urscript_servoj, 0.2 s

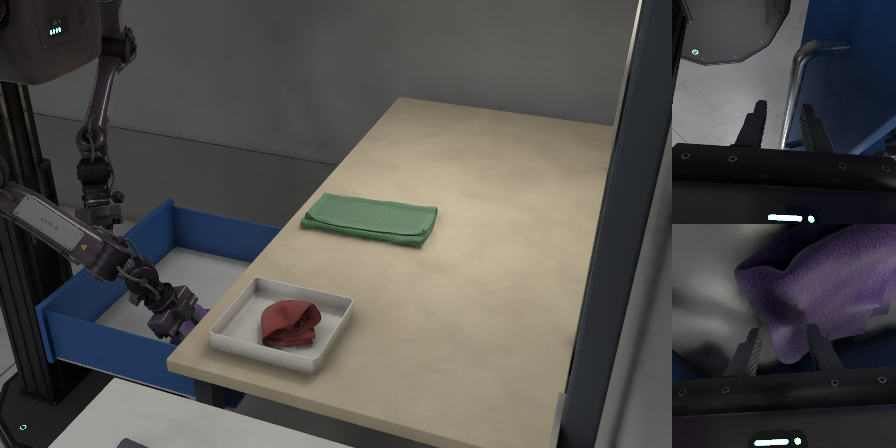R joints 7 15 -39 54 -8 -19 52, 455 -130 662, 46 22 -86, 1 97 25, 48. L joints -26 31 -64 90 15 -20 -38, 100 21 712, 27 -43 -86, 95 1 30, 36. Torso joints 873. Base. Camera 1218 -1265 1737, -31 81 -50, 93 36 0
servoj([0.1163, 0.2691, -0.6838, 0.9416, -0.1332, -0.3355, 0.9020]) # right
rq_move(144) # right
servoj([-0.4508, 0.5465, -1.1133, 1.5699, 0.2654, -0.3440, -0.6606]) # left
rq_move(172) # left
set_torso([0.873])
set_base([0.000, 0.000, 0.0000])

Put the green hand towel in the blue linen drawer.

servoj([0.1107, 0.3065, -0.6445, 1.0069, -0.2431, -0.3949, 0.9474]) # right
rq_move(137) # right
servoj([-0.4608, 0.6335, -1.0851, 1.6428, 0.1605, -0.2918, -0.5708]) # left
rq_move(161) # left
set_base([0.000, 0.000, 0.0002])
